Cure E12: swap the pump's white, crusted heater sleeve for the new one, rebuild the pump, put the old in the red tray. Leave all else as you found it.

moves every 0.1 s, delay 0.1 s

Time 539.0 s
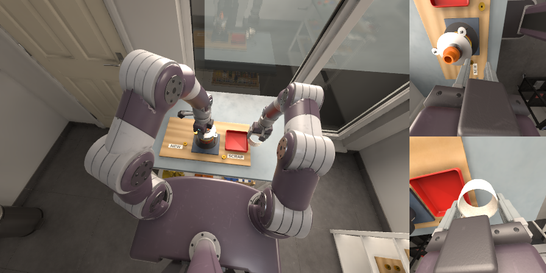C560 R575699356500600500599500488084e567581321 L498661339500600500477500403034e477549301 E507560

L517513489500443499500
L518514490500444499500
L518516491499444499500
L518517492499443499500
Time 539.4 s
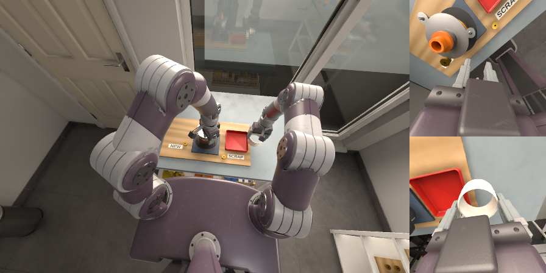C560 R575699356500600500599500488084e567581321 L505667335500600501556501417034e483552302 E507560

L519520494500443499500
L519522495500444499500
L520524496500444499500
L521526498500444499500
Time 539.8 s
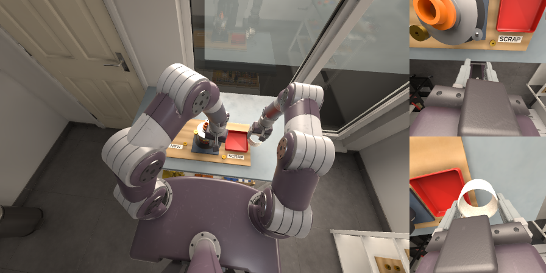C560 R575699356500600500599500488084e567581321 L513675332499600500598501483034e490558304 E507560

L521531499500444499500
L521537500500445499500
L520545501500448499500
L518550502501454498500
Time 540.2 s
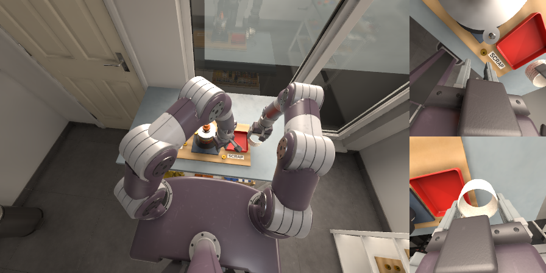C560 R575699356500600500599500488084e567581321 L522689332499600500581501558034e499570308 E507560

L511545501501469498500
L505534500501485499500
L501518500501495499500
hold
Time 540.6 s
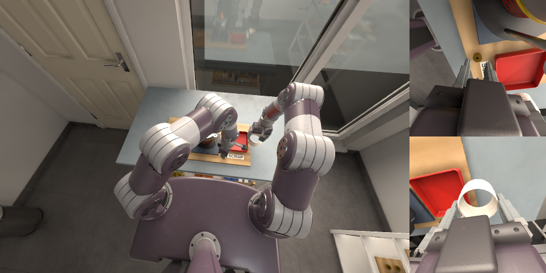C560 R575699355500600500599500488084e566581321 L527707332499600500546501589034e506586312 E507560

hold
L499499499
L499501499
L498510498
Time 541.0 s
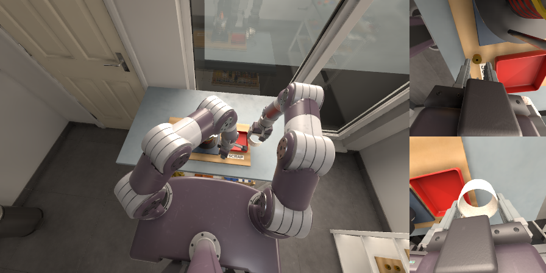C560 R575699356500600500599500488084e567581321 L528708333500600500545500589034e507587312 E507560

L498520498
L498523498
L499519499
L499511499
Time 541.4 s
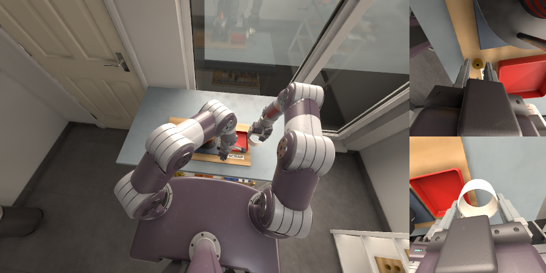C560 R575699356500600500599500488084e567581321 L527715332499600500545500589034e508593313 E507560

L499504499500500500467
L499500499
hold
hold
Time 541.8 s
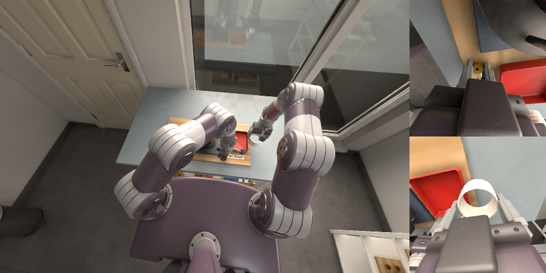C560 R575699356500600500599500488084e567581321 L527718332499600500545500589024e508596314 E507560

L499497499
L499483499
L499466500
L497448502500501500500
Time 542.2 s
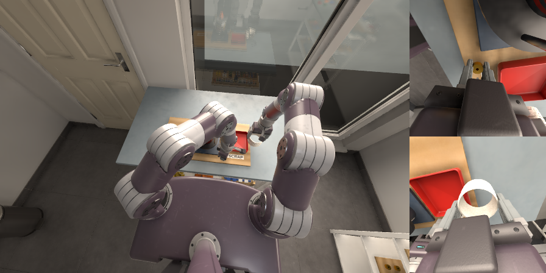C560 R575699355500600500599500488084e567581321 L527714332500600500545500589024e508594313 E507560

L494437504500502500500
L489432509500503500500
L484434515499505501500
L478439523499507501500
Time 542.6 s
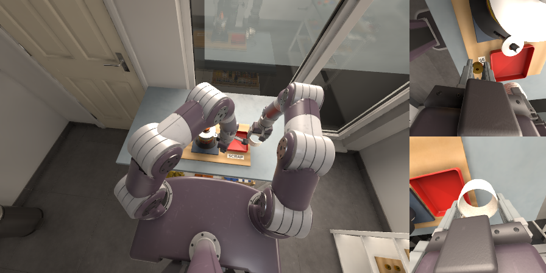C560 R575699356500600500599500488084e567581321 L524689335500600501548499588024e501574310 E507560

L474445527500509501500
L474458526500508501500
L478472521500507501500
L487486513
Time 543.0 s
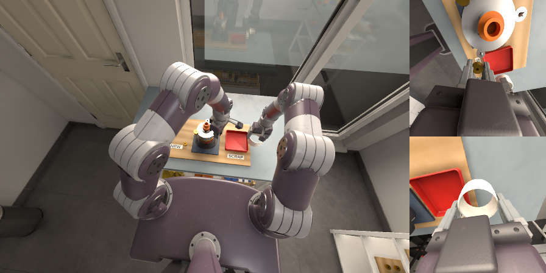C560 R575699356500600500599500488084e567581321 L515670345500600500558500582024e490559308 E507560

hold
hold
hold
L498506500
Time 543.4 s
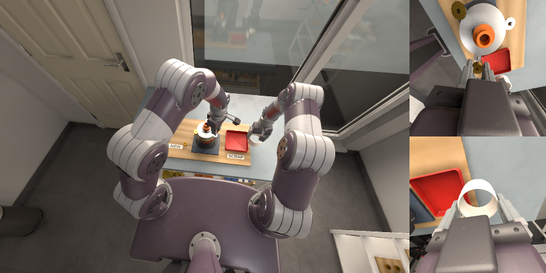C560 R575699356500600500599500488084e567581321 L513668348500600500560500580024e487558309 E507560

L498514501
L498515501
L499511500
L499506499
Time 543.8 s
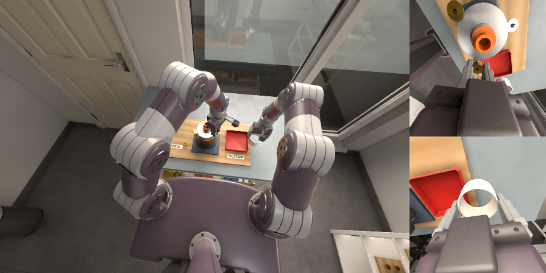C560 R575699356500600500599500488084e567581321 L513673348500600500560500580024e488561311 E507560

L499504498
L499503498
L499503499
L499504499
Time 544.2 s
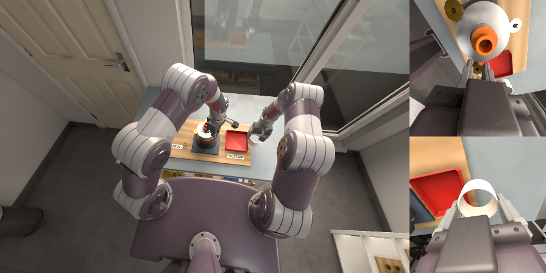C560 R575699356500600500599500488084e567581321 L513675348500600500560500580024e489562312 E507560

L499505499
hold
hold
hold
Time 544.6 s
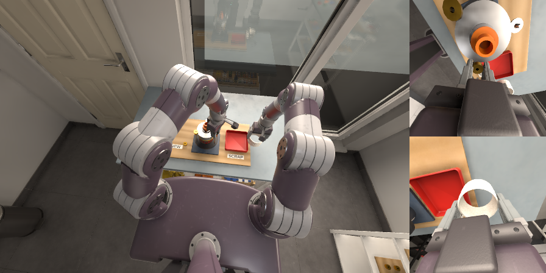C560 R575699356500600500599500488084e567581321 L513676348500600500560500580024e489563313 E507560

L499501499500525500500
L499501500500550500500
L499501500501561500500
L499501500501562500500
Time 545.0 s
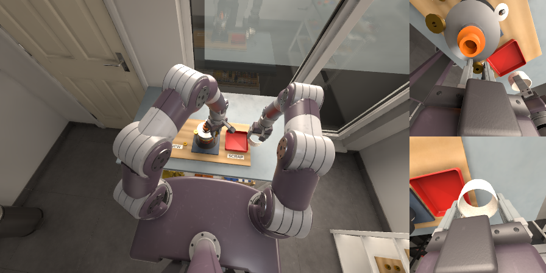C560 R575699356500600500599500488084e567582321 L513676348500600500588500547024e489563313 E507560

L499501499501563500500
L499501499501563500500
L499501499501563500500
L499501499501563501500
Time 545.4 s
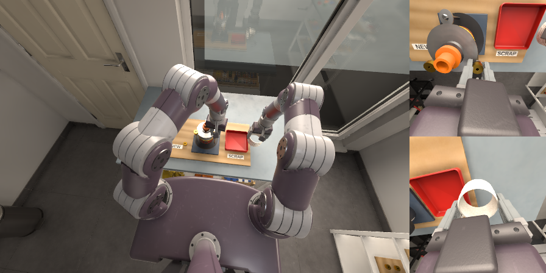C560 R575699356500600500599500488084e567582321 L513676348500600500592500461024e489563313 E507560

L499501499501563501500
L499501499501562501500
L499501499501562501500
L499501499501563501500
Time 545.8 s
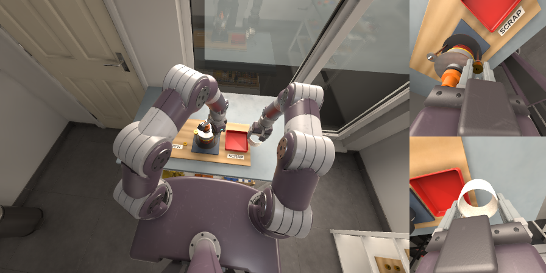C560 R575699356500600500599500488084e567581321 L514676348500600500529499404024e489564313 E507560

L499501499501563500500
L499501499501563500500
L499501499501563500500
L499501499502563500500
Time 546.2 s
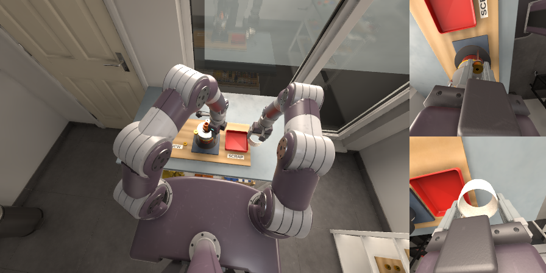C560 R575699356500600500599500488084e567581321 L514676348500600499444499417024e489564313 E507560

L499501500502563500500
L499501500501562500500
L499501500501562500500
L499501500501559500510
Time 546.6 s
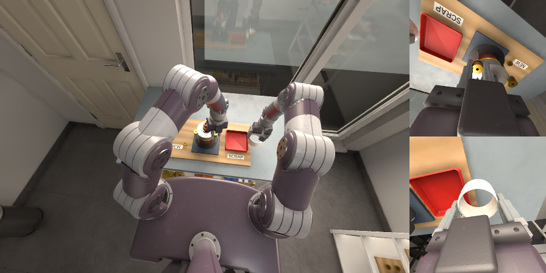C560 R575699356500600500599500488084e567581321 L513676348500600499400500491024e489564313 E507560

L499501500501538500509
L499501500501515500500
hold
L499499498500497499500
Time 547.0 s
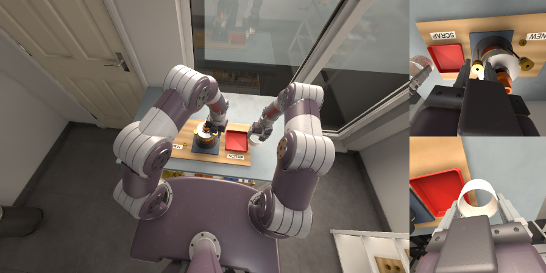C560 R575699355500600500599500488084e567581321 L513677348499600500407500536033e489564312 E507560

L499499498500476499500
L499498499500453500500
L499498500500441500500
L499498500500440499500
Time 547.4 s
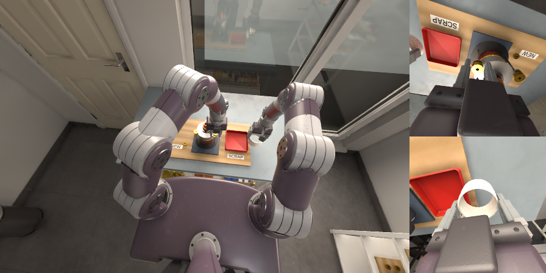C560 R575699356500600500599500488084e567581321 L513677348500600500400500493033e489564313 E507560

L499499499500439499500
L499499499499439500500
L499499499499439500500
L499499499500439499500
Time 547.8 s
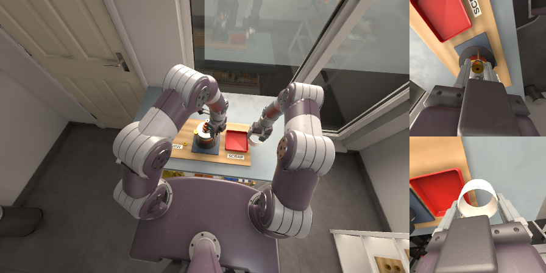C560 R575699356500600500599500488084e567581321 L513676348500600500441500419033e489564313 E507560

L499499499500439499500
L499499499499439499500
L499499499499439500500
L499499499500439500500
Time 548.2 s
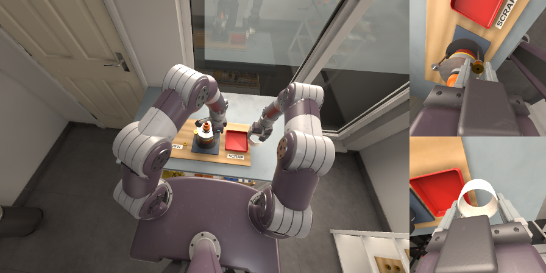C560 R575699356500600500599500488084e567581321 L513676348500600500524500403033e489564313 E507560

L499499499500439500500
L499499499500439499500
L499499499500439499500
L499500499499440499500
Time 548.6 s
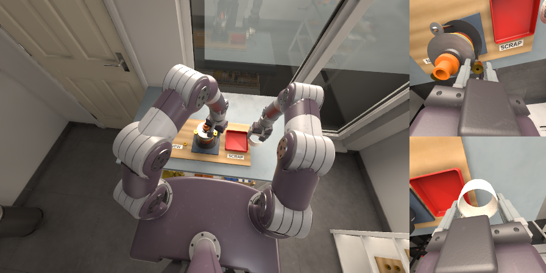C560 R575699356500600500599500488084e567581321 L513676348500600500590500456033e489563312 E507560

L499500499499439499500
L499499499500439499500
L499499498500439500500
L499499498500439500500
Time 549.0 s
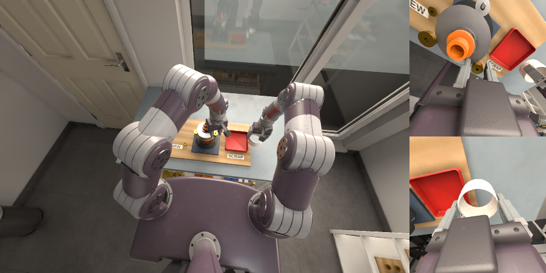C560 R575699356500600500599500488084e567581321 L513676348500600500592500540033e489564312 E507560

L499499499500439499500
L499499499500440499500
L499499499500439499500
L499499499500443499467
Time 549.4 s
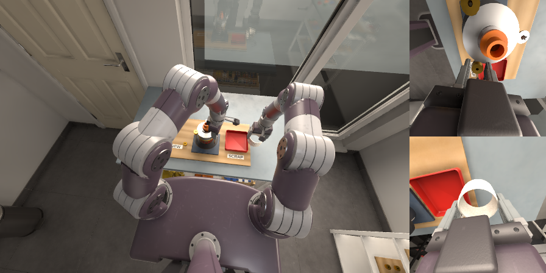C560 R575699356500600500599500488084e567581321 L513676348500600500528500596033e489564312 E507560

L499499499500463500500
hold
L499499500500498500500
L499499500500504500500
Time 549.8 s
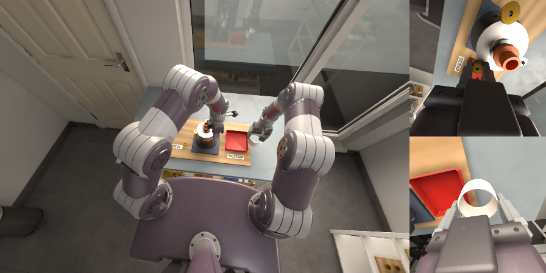C560 R575699356500600500599500488084e567581321 L513676348499600500484500599025e489564312 E507560

L499499500500524500500
L499499500500547500500
L499499500500559500500
L499499499500561500500
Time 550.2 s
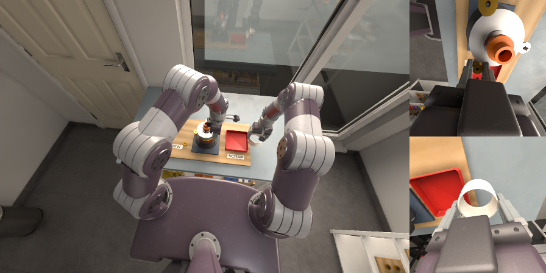C560 R575699356500600500599500488084e567581321 L513676348500600500527500596025e489564313 E507560

L499499499501562500500
L499499499501562501500
L499499499501561501500
L499499499501561500500
